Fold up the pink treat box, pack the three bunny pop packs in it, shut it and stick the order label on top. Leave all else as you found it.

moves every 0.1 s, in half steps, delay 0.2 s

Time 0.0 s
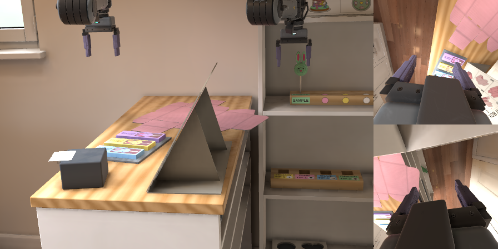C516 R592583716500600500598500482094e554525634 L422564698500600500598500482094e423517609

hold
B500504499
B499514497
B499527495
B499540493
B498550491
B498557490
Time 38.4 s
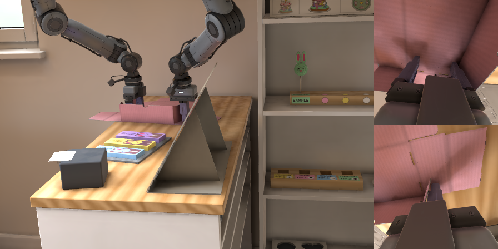C516 R488630716502600507595500469000e522535640 L442632739501600500468500405080e380530701

R453500498489500504500
R466500488493500502500
R500498497
R536496509
R562492512
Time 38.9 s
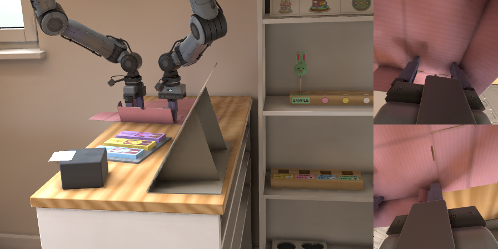C516 R480629717500600500595500469000e513537646 L442632739501600500468500405080e380530701

R570490515
R566492536
R563498556e516482557
R560500566
R558500565
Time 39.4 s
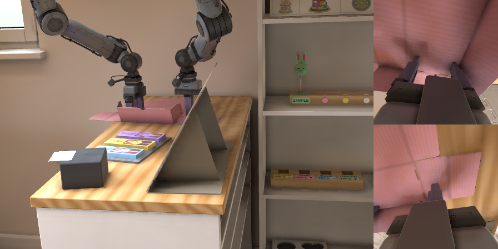C516 R498628726500600500595500469000e518534652 L442632739501600500468500405080e380530701

R547502556
R538502546
R523502526
R511502509
hold
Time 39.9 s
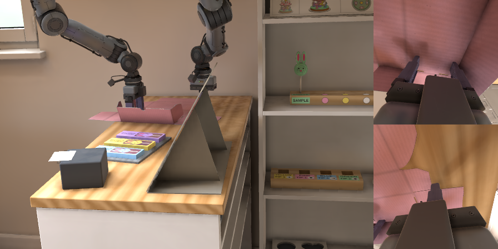C516 R510628741500600500595500469000e519528667 L442632739501600500468500405080e380530701

hold
R500500497
hold
R500504497
R497518497
R497530497500502500500
R495526496
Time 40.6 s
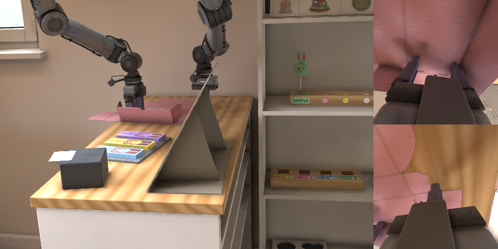C516 R511629741500600500595500469000e518527669 L442632739501600500468500405080e380530701

R494516498
R489508501
R485506503499500502500
hold
R485504503
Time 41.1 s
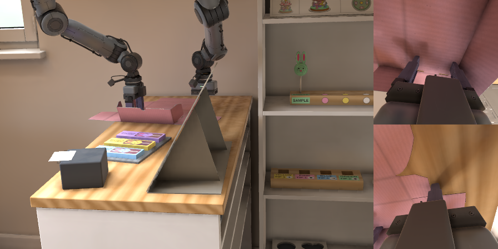C516 R510633741501600500595499468000e516527671 L442632739500600500468500405080e380530701

R486496501
R487484500
R486476499
R484478500
R482478501504500511500
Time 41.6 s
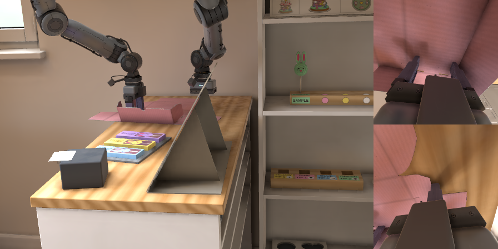C516 R509629742501600499595499468000e517527670 L442632739500600500468500405080e380530701

R479478501508500519500
R476482501507498523500
R473484504508498525500
R471484505508500525500
R465486505507500523500
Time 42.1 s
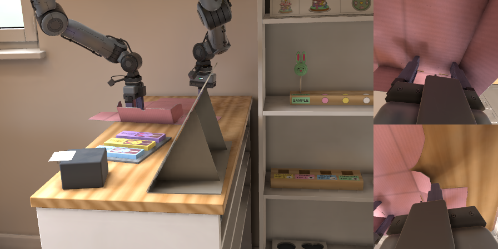C516 R506624743488599503594512468000e519529666 L442632739500600500469500405080e380530701

R453496511504500514500
R440508513502500504500
R446514513499500494500
R457520512496500489500
R464528509494500485500
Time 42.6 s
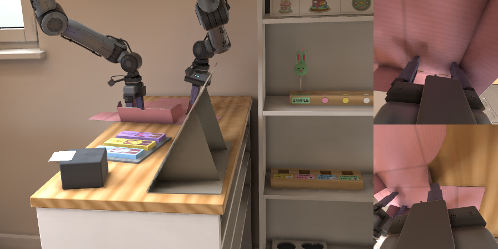C516 R494623746478597507592523469000e514529668 L442632739501600500469500405080e380530701

R472530506494500482500
R482532503494500482500
R490524500494500482500
R504488495496500486500
R512450492498500490500
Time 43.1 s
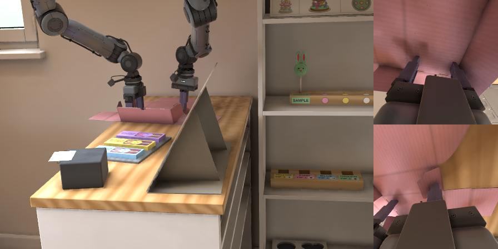C516 R488630749492600502594508468000e505526677 L442632739501600500469500405080e380530701

R521430494499500492500e528512471
R523430500502500494500
R530456527516500493500
R530486552526500490500
R526500560529500490500
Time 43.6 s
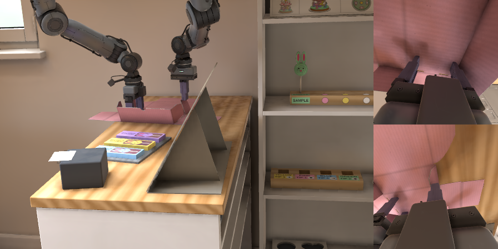C516 R492615750501600504595500468000e512529670 L442632739501600500469500405080e380530701

R521502553528500491500
R513504531518500494500
R504502514510500498500
hold
hold
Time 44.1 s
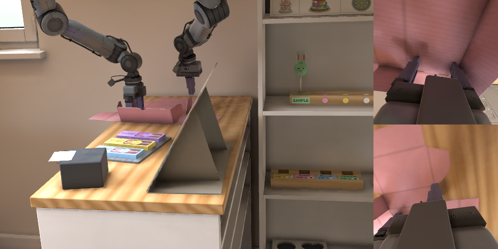C516 R498615763509596526595500468000e517527671 L442632739501600500469500405080e380530701

R500502497
hold
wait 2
R498522496
R496542492
R493538487503498500500
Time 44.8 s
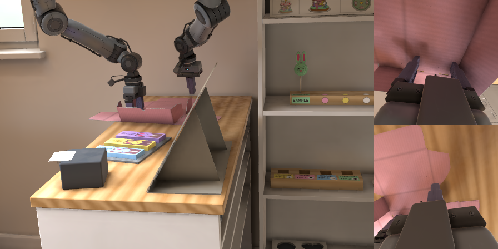C516 R498618763509596526595500468000e516527671 L442632739501600500469500405080e380530701

R492522481
R490500471504500498500
R488478470508500496500
R486474460508500496500
R484478456507500498500
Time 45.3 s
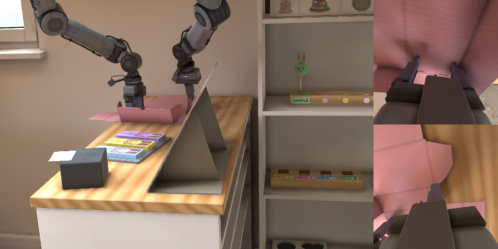C516 R496619758510595531595500468000e519529665 L442632739501600500468500405080e380530701

R482482452508500499500
R481488451508500499500e534502461
R480494448507498498500
R482502446507498498500
R482510446507500498500
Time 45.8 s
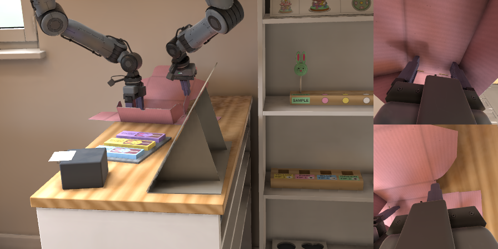C516 R492612747513590541595500469000e528530654 L442632739501600500468500405080e380530701

R483514451505500497500
R487518459504500498500
R491518470
R496522476500498500500
R499524482
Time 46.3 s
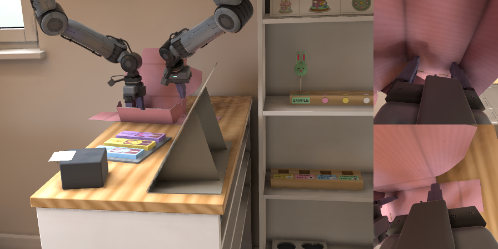C516 R489613739515588546595500468000e533529648 L442632739501600500468500405080e380530701

R503526484500500500500
R504526488
R508524493
hold
hold
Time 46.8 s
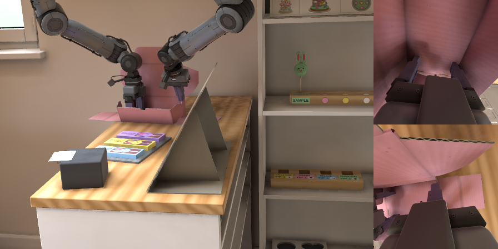C516 R487615735514588546595501469000e533529647 L442632739501600500468500405080e380530701

hold
R510518500 L495500493
R507518495 L499476494500500500500
R498500499500500500510 L498500499500500500500
R498500499500500500505
R500502500
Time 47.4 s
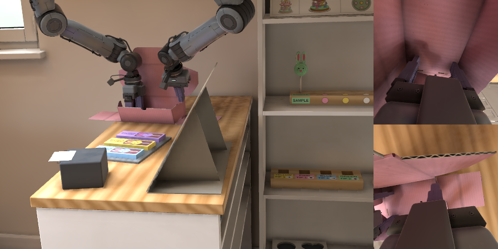C516 R488615734515588546595500469000e534529647 L442630738501600500468500405080e379531701

hold
hold
R500502503
R502500507 L500502500
R504498514 L500506500
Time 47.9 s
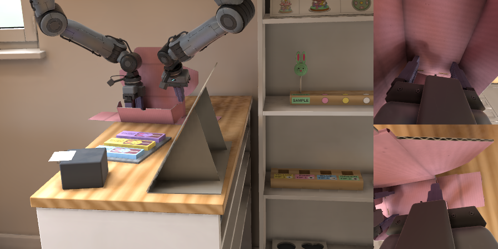C516 R487615734515588546595500469000e534529647 L441632738500600500468500405080e379530701

R509498518498500499500 L498508499
R509500518 L495510496
R509502518 L495512496
R509506515500498500500
hold
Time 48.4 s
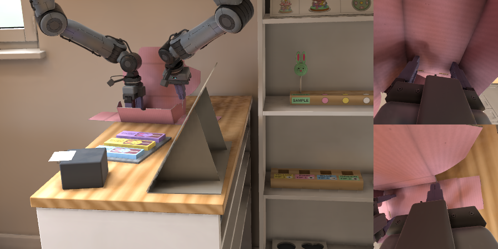C516 R489613739515588545595500469000e533529648 L441632738500600500468500405080e379530701

R501512498
R499514494500500500500
R499516492
R500520490
R502522491500500500500
